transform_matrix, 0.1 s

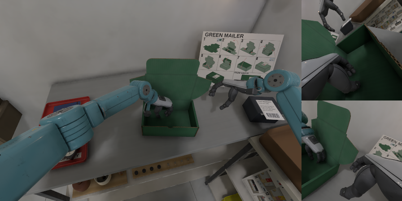R 545 -286 956, -7 34 -94, 96 27 2, 63, tips 15 8 124, 21 86 125, 4 86 126. L 553 -60 837, 0 1 -100, -35 94 0, 26, tips 16 -25 124, 21 -65 125, 4 -67 125. Base. Head 0 48. Camera 128 0 1412, 67 0 -74, 0 -100 0
right matrix: -0.258 0.963 -0.073 0.545 0.900 0.267 0.344 -0.286 0.351 0.023 -0.936 0.956; gripper: 0.063; thumb: 0.015 0.008 0.124; index: 0.021 0.086 0.125; middle: 0.004 0.086 0.126
left matrix: -0.937 -0.349 0.004 0.553 -0.349 0.937 0.006 -0.060 -0.006 0.004 -1.000 0.837; gripper: 0.026; thumb: 0.016 -0.025 0.124; index: 0.021 -0.065 0.125; middle: 0.004 -0.067 0.125
base: 0.000 0.000 0.000
head: 0.002 0.836

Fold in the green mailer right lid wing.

right matrix: -0.044 0.999 -0.004 0.561 0.880 0.041 0.472 -0.294 0.472 0.018 -0.881 0.952
left matrix: -0.936 -0.352 0.003 0.555 -0.352 0.936 0.015 -0.055 -0.008 0.013 -1.000 0.828; gripper: 0.027; thumb: 0.015 -0.026 0.124; index: 0.021 -0.068 0.126
